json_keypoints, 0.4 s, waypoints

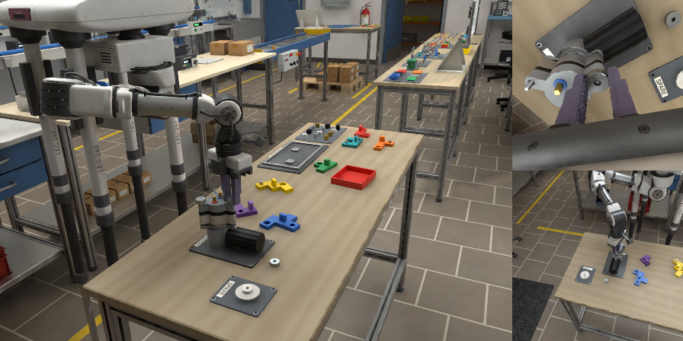R 619 -84 146, -1 -1 -100, 99 -11 -1, 24. Base. Camera 1315 -788 628, -61 70 -39, 76 64 -4
{"arm": {"points": [620.0, -82.5, 265.7, 597.1, -81.0, 145.8, 641.1, -86.0, 145.5]}, "base": [0.0, 0.0, 0.000]}

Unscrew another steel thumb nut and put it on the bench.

{"arm": {"points": [620.6, -82.7, 266.2, 604.0, -95.8, 146.4, 635.7, -71.0, 146.1]}, "base": [0.1, 0.3, 0.000]}
